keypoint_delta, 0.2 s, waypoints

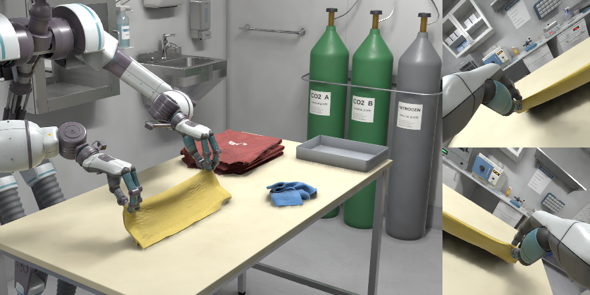R -251 662 1619, 32 92 -23, 75 -39 -53, 4, tips 22 47 151, 30 71 154, 5 72 154. L -43 653 1938, 33 92 -22, -76 39 52, 0, tips 22 -44 154, 30 -65 156, 6 -63 155. Base. Camera 764, 0 29 96, 100 0 0

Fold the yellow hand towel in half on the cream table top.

R486513510510495493503497498t501510497i500490497m500496498 L486514510507498495507496495t501479493i499516494m501505497 B500500500
